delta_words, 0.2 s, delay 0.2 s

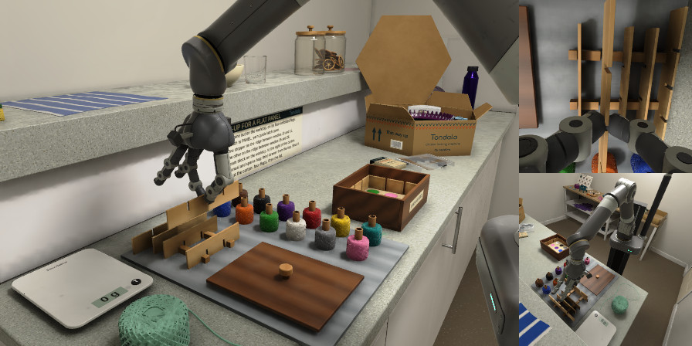R -116 303 791, -8 99 6, -80 -10 59, 0, tips 0 -12 176, 30 111 168, 0 10 178, -30 111 168. Base. Camera 442, 0 31 95, 100 1 0

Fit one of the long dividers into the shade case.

R right 3 up 7 away 3 tipaway 0t500510495i500498501m500486494r500498501 B500500500
